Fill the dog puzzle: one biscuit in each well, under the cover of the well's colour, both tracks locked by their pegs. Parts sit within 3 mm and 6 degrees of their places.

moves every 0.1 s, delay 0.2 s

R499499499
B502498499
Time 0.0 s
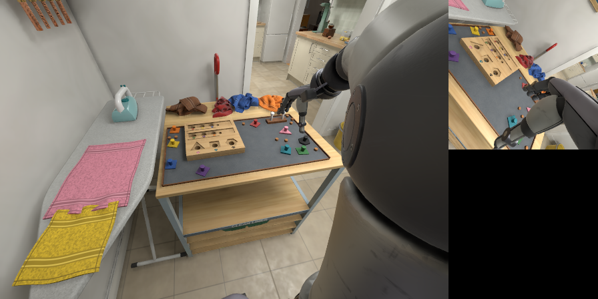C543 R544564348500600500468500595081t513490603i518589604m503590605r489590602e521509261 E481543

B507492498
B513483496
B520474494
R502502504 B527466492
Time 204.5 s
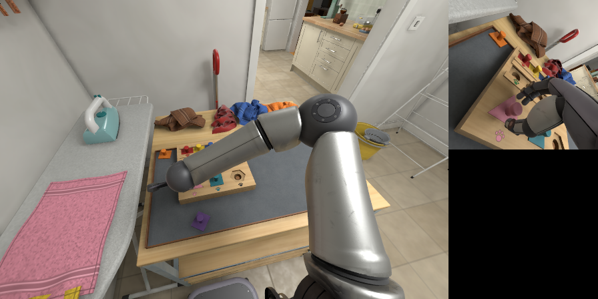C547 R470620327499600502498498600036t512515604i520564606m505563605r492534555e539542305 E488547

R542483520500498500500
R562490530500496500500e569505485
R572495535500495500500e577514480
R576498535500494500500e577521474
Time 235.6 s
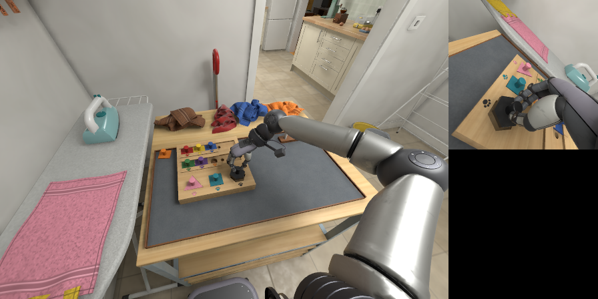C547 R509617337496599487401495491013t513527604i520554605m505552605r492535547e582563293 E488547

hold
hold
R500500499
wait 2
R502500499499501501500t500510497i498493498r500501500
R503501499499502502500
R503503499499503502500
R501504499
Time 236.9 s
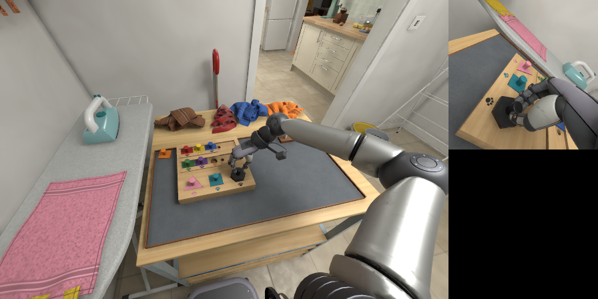C547 R511619337493599486400492494013t513527604i519554605m505552605r492536547e583564292 E488547

R499503498505500498500
R499503496508500497500
R498504495510500497500
R499504494510500497500
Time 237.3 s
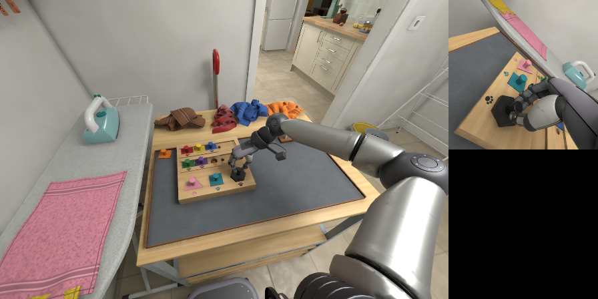C547 R510619337495600492400495494013t513528604i519555605m505552605r492536547e584564292 E488547

R499504495
hold
hold
hold
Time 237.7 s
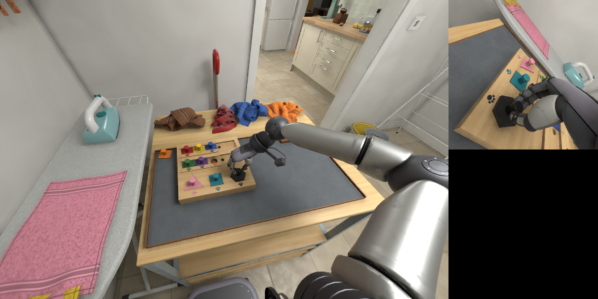C547 R510620336497600500400497494013t512528604i519555605m504552605r492536547e586563290 E488547

R500500499
R500496499
R500493499t502509497i499492497m501494497
R499491500
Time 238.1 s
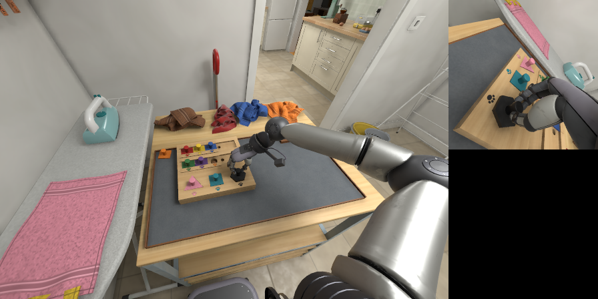C547 R510619336497600499400497493013t512528604i519555605m505552605r492536547e586563289 E488547

hold
R498495500
Rt501511497i499494498m500496499
hold
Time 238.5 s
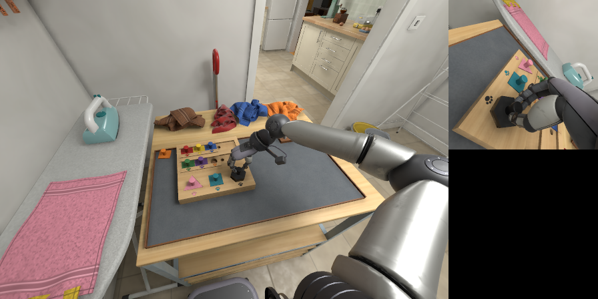C547 R510617336497600499400497493013t513526604i519553605m506551604r492536547e585562289 E488547

hold
R499500500498500501500
R499501501495500502500
R499501502493501503500
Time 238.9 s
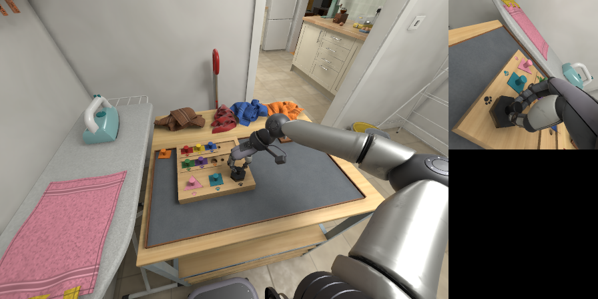C547 R510617336497600499400497494013t513526604i519553605m506551605r492536547e585562289 E488547

R499501502492501503500
R499503501
R500504500
R500504501499500500500
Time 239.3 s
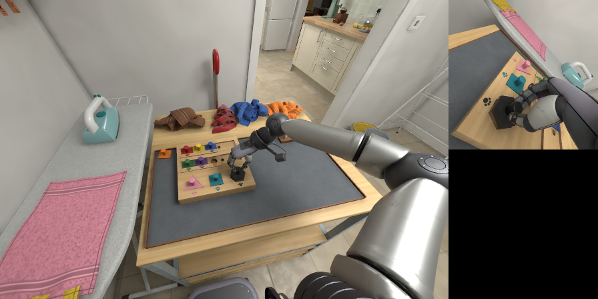C547 R510618337494599491400493495013t513526604i519553605m506551605r492536547e584563291 E488547

R500502502
R500502502
R499502500502500499500
R499502497505500498500
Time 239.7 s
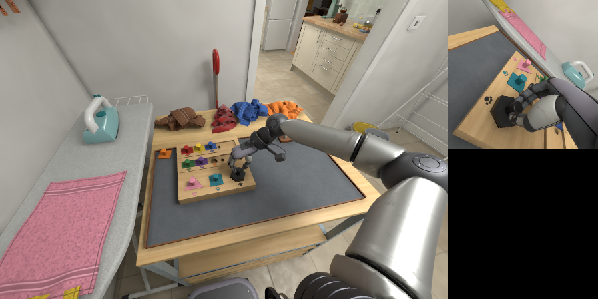C547 R510619338494599490400493495013t513526604i519553605m506551605r492536547e584563292 E488547

R498503495509500497500
R498503495510500497500
R498503495510500498500
R498502496
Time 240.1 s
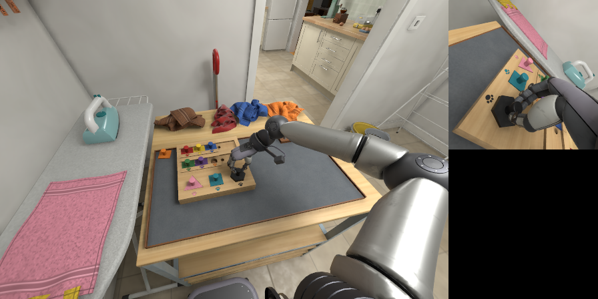C547 R510620337496600497400496494013t513526604i519554605m506551605r492536547e585563290 E488547

hold
R499500498501500499500
hold
hold
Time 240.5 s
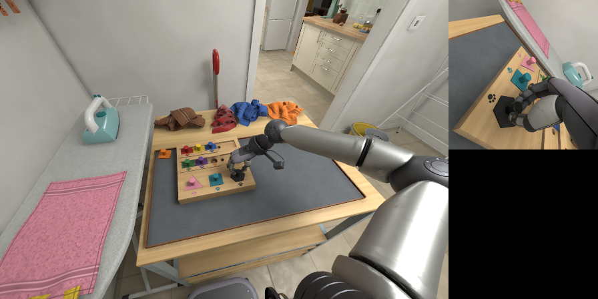C547 R510621336497600503400497494013t513526604i519554605m506551605r492536547e586563289 E488547

hold
Rt501508498i499495499m500497499
Rt500503500i500498500m500499500
Rt500499500i500501500m500501500
Rt500498500i500502500m500502500
Rt500497500i500503500m500504500
Rt500496500i500504500m500505500
Rt500491500i500509500m500510500r500499504
